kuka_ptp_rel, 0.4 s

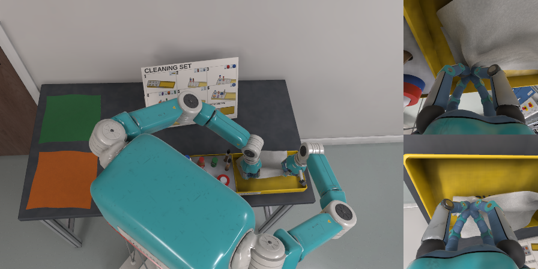R joints 61 40 -71 71 83 -72 -47, 513 -219 852, -6 14 -99, 6 99 13, 0, tips 0 -9 120, 6 0 118, 0 4 118, -7 0 119. L joints 77 4 -90 67 -97 60 76, 402 -101 850, -2 -19 -98, 100 -6 -1, 3, tips 0 9 120, 10 0 120, 0 -8 120, -5 0 118. Torso joints 522. Base. Camera -219 -175 2167, 43 23 -87, 59 -80 8

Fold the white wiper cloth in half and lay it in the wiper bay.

R: PTP_REL {A1 -2.52, A2 2.34, A3 -0.84, A4 3.01, A5 -0.85, A6 0.16, A7 0.70}
L: PTP_REL {A1 -1.94, A2 -3.41, A3 -0.66, A4 -2.37, A5 -0.49, A6 -1.52, A7 0.59}
L: GRIP(0.0)
